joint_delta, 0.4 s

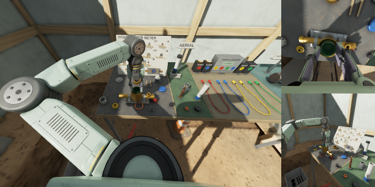R joints -69 104 75 119 71 96 -61, 626 46 112, 0 0 -100, 14 -99 0, 45. Torso joints 618. Camera 233 3 521, 65 3 -76, 4 -100 0

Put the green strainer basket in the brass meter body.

R499498503502504497499499
